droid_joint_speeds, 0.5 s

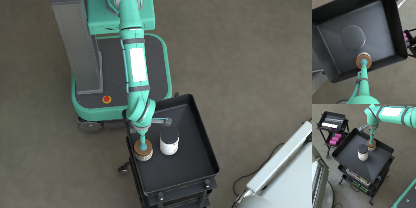R joints 88 44 12 64 -19 70 -107, 83 -674 737, 0 0 -100, 0 -100 0, 0. Torso joints 432. Camera 68 -1337 2291, 5 48 -88, 100 -10 0

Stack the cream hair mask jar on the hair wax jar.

[0.00, -0.09, -0.10, -0.02, -0.09, 0.25, -0.08, 1.00, 0.000]
